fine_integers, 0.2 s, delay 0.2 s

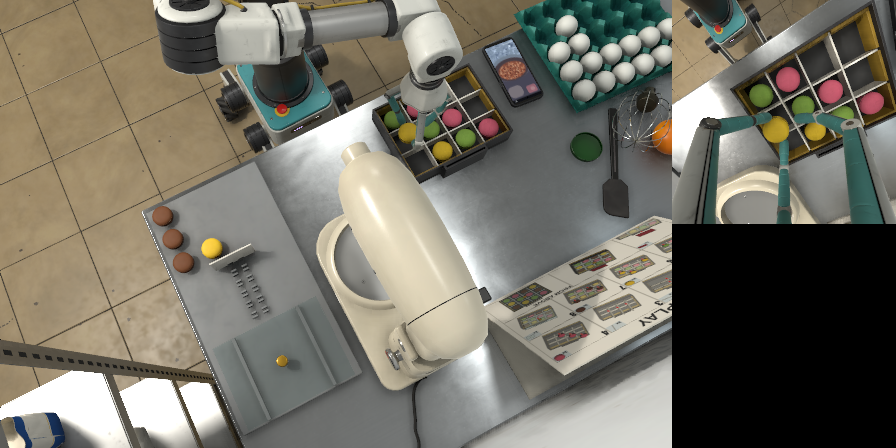R 563 91 77, 0 0 -100, 88 48 0, 42, tips 0 -28 199, 21 12 198, -25 15 200. Base. Camera 966 -275 1189, -26 11 -96, 48 87 -3
56288,9065,7718,16003,27014,-28,4197,0,-2842,19892,2145,1219,19805,-2503,1475,19973,0,0,0

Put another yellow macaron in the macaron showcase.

56176,9031,5330,16127,26958,-34,2718,0,-2424,19810,2120,1197,19797,-2004,917,19834,1,7,-1
